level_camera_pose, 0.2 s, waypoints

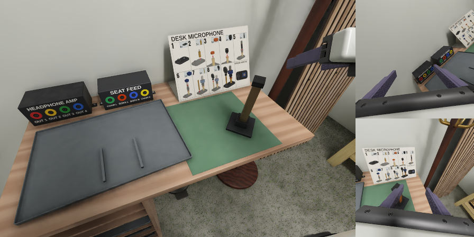R 333 200 384, 6 61 79, 100 0 -7, 75. L -460 145 184, -7 28 96, 92 40 -5, 128. Base. Head -13 46. Camera 495, 0 72 69, 100 0 0
R583550346506561579600500493075 L385536296493528596592540495128 B500500500 E500500

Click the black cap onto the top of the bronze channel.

done
